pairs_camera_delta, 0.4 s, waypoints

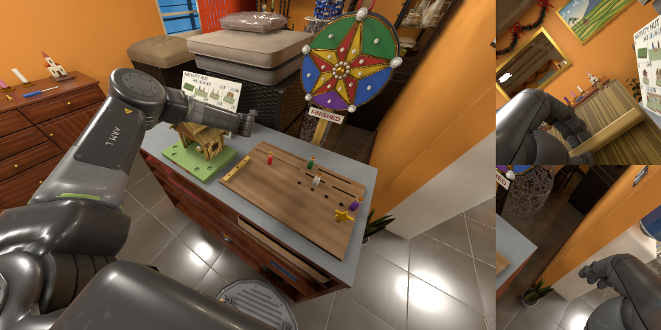R 505 -8 203, 1 68 73, 50 -64 59, 96, tips 15 -12 123, 21 106 124, 4 106 125, -13 107 122, -28 104 102. L -169 -180 714, -51 23 83, 59 80 14, 9, tips 15 -33 124, 23 -57 125, 6 -56 125, -10 -43 56, -22 -42 51. Base. Head 20 46. Camera 606, -1 -68 -73

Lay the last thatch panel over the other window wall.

R: position x=+0 y=+0 z=+0 | L: position x=+0 y=+3 z=+2 grip=-9 thumb thumb_x=+2 thumb_y=-20 thumb_z=-7 index index_x=-2 index_y=+9 index_z=-3 middle middle_x=-1 middle_y=+10 middle_z=-5 ring ring_x=+0 ring_y=+0 ring_z=+0 little little_x=+0 little_y=+0 little_z=+0 | head pan=-0.1 tilt=-0.1
